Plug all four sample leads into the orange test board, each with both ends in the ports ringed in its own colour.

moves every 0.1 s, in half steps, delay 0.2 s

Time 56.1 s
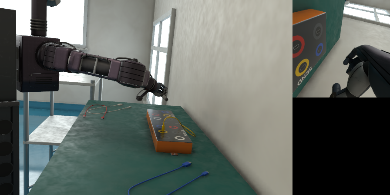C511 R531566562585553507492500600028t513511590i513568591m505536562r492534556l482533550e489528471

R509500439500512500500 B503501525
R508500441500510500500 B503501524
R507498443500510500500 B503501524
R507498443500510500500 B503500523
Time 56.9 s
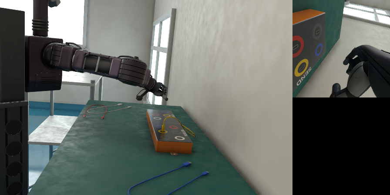C511 R531566562584553508491499600028t513511590i513568591m505536562r492534556l482533550e490526472

R507498450500510500500 B503500521
R508498448500510500500 B503500521
R507500451500510500500 B502500520
R507500451500508500500 B502501520
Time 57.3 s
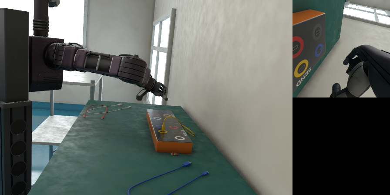C511 R531566563585553507491500600028t513511590i513568591m505536562r492534556l482533550e489525472

R505498455500508500500 B502501519
R505498455500508500500 B502501518
R507500458500508500500 B502500518
R507500458498508499500 B502500517
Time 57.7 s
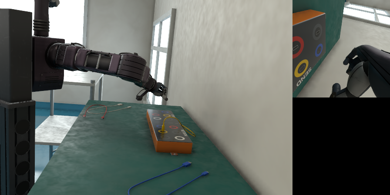C511 R531566562585553508491500600028t513511590i513568591m505536562r492534556l482533550e489523473

R505500462498508499500 B502500516
R505500463500506500500e480496472 B502501516
R504498465500506500500e480500472 B502501515
R506498466500506500500 B502500514
